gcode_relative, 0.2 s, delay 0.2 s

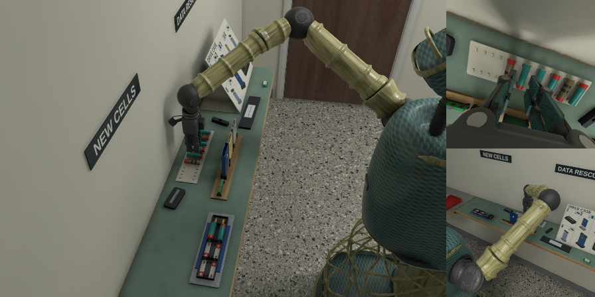R 839 -129 924, -1 1 -100, 0 -100 -1, 26. Base. Camera 512 1038 1981, 13 -73 -67, -99 -16 -2

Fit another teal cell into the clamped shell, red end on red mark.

G91 G1 X0.0 Y0.0 Z-2.3 A0.2 B0.2 C0.1 S26.3
